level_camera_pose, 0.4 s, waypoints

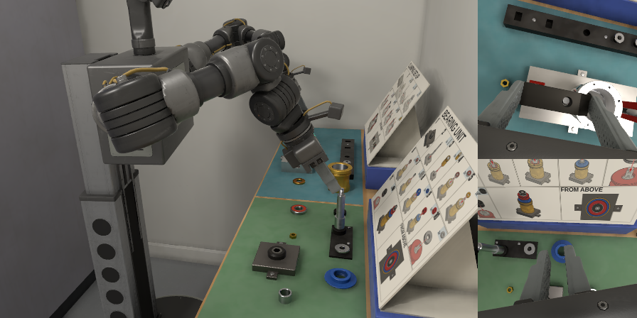R 172 364 753, 54 84 1, 1 0 -100, 19. L 228 440 1538, 46 88 -12, -27 0 -96, 80. Base. Camera 608, -1 37 93, 100 4 0
R543591438554584501501500400019 L557610635546588488473500404080 B500500500

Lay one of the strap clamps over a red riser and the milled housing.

L557612635546588488473500404071
